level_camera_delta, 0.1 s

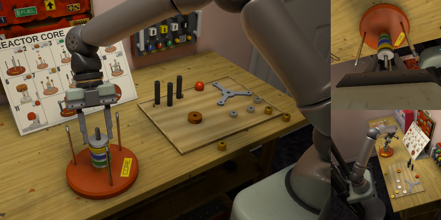R -158 497 591, 13 88 -45, 96 0 29, 46. Base. Camera 1479, 1 58 82, 100 -1 0

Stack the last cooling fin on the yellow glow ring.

R501505500500500500487 B500500500
